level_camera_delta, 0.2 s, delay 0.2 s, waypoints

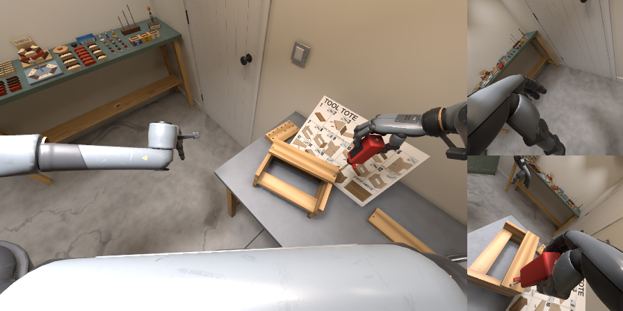R 398 431 303, 2 100 2, -75 0 66, 36, tips 9 19 123, 26 71 124, 6 73 124, -14 43 57. L -218 581 415, -1 100 0, 34 0 -94, 96, tips 17 11 122, 29 -104 124, 6 -104 125, -18 -104 121. Base. Head -2 58. Camera 782, 0 85 53, 100 0 0

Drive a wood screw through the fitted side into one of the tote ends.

R502499503499501500486t509542486i498477493m500477490r500499500 L499500499499501500500t500500500i500500500m500500500r500500500 B500500500 E499498
